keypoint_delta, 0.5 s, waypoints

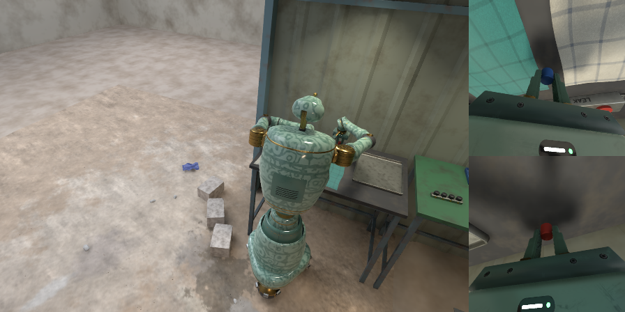R 827 1160 1747, 19 95 24, -80 1 60, 22. L 540 1159 1607, 16 98 12, -57 0 82, 23. Base. Camera 1206, 1 60 80, 100 -2 0

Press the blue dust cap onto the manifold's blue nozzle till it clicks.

R540412431468501525499500490 L540421547511500483486500521 B500500500
